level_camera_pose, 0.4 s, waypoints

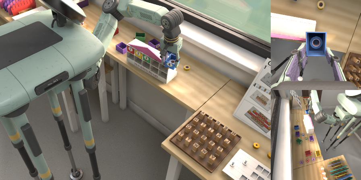R 182 791 969, 10 98 14, 84 -1 -54, 49. Base. Camera 1862, 1 71 70, 100 -2 0
R545698492510598514584499446049 B500500500

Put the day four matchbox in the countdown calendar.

R525703492510598515583500445046
